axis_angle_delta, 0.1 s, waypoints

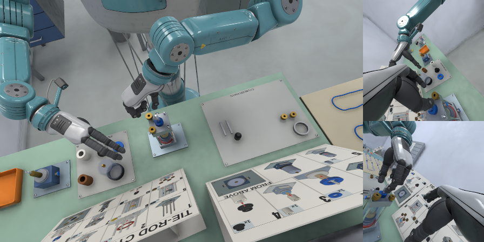R 524 -1 203, 4 47 -88, 44 78 44, 96, tips 15 -12 123, 21 106 124, 4 106 125. L 419 75 205, 0 0 -100, -58 81 0, 20, tips 15 -23 125, 15 -71 126, 7 -43 74. Base. Camera 658 256 669, -42 -15 -90, -14 99 -10

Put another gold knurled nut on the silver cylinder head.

right position: 0.0 0.0 0.0; thumb: 0.0 0.0 0.0; index: 0.0 0.0 0.0; middle: 0.0 0.0 0.0
left position: -1.5 5.7 0.8; rotation: 0.00 0.00 1.00 13.4; gripper: 1.9; thumb: 0.0 0.0 0.0; index: 0.0 0.0 0.0; middle: 0.0 0.0 0.0
base: 0.0 0.0 0.0
